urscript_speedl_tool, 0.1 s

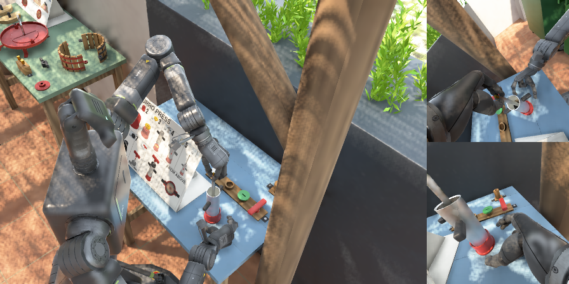R 41 1313 805, -24 58 78, 96 1 28, 79, tips 15 0 125, 23 94 126, 6 94 126, -10 40 66, -22 40 59. L 23 1103 858, 0 100 -1, -79 0 61, 3, tips 15 -36 124, 24 -54 126, 6 -55 125, -10 -40 59, -21 -40 53. Base. Camera 1352, 2 74 68, 100 -2 0

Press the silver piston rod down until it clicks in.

speedl(in_tool([0.000, 0.000, 0.000, 0.00, 0.00, 0.00]), a=5) # right
rq_move(46) # right
set_thumb([0.000, 0.000, 0.000]) # right
set_index([0.000, 0.000, 0.000]) # right
set_middle([0.000, 0.000, 0.000]) # right
set_ring([0.000, 0.000, 0.000]) # right
set_little([0.000, 0.000, 0.000]) # right
speedl(in_tool([0.006, -0.006, -0.115, 0.00, 0.00, 0.00]), a=5) # left
rq_move(255) # left
set_thumb([0.000, 0.000, 0.000]) # left
set_index([0.000, 0.000, 0.000]) # left
set_middle([0.000, 0.000, 0.000]) # left
set_ring([0.000, 0.000, 0.000]) # left
set_little([0.000, 0.000, 0.000]) # left
set_base([0.000, 0.000, 0.00])
